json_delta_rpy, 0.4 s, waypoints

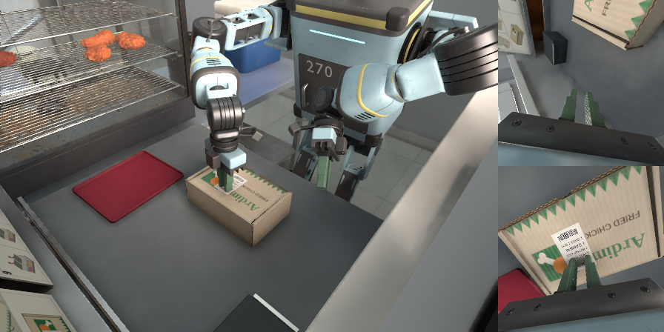R 551 -29 92, 1 0 -100, 18 98 0, 16. L 444 187 153, 67 40 -62, -68 0 -74, 16. Base. Camera 979 409 630, -60 -51 -61, -66 75 3

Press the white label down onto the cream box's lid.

{"right": {"position": {"x": -22.9, "y": -1.2, "z": 8.8}, "rotation": {"roll": 0.2, "pitch": 0.6, "yaw": 0.5}}, "left": {"position": {"x": 1.7, "y": -0.6, "z": -1.1}, "rotation": {"roll": 0.2, "pitch": 0.0, "yaw": 0.1}}, "base": {"forward": 0.1, "left": 0.1, "turn_left": 0.0}}
